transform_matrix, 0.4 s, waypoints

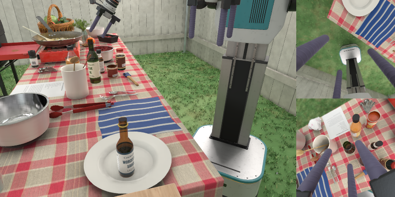R 394 -699 291, 34 -46 -82, -47 -84 28, 73. L 628 -24 366, 0 0 -100, 0 -100 0, 116. Camera 1279 137 499, -77 -45 -46, -50 87 -1
right matrix: 0.815 -0.467 0.343 0.394 -0.286 -0.839 -0.463 -0.699 0.504 0.279 -0.817 0.291; gripper: 0.073
left matrix: 1.000 0.000 -0.001 0.628 0.000 -1.000 0.002 -0.024 -0.001 -0.002 -1.000 0.366; gripper: 0.116

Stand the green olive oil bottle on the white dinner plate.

right matrix: 0.815 -0.479 0.325 0.411 -0.299 -0.829 -0.472 -0.734 0.496 0.287 -0.819 0.239
left matrix: 1.000 0.000 0.000 0.629 0.000 -1.000 0.001 -0.023 0.000 -0.001 -1.000 0.366
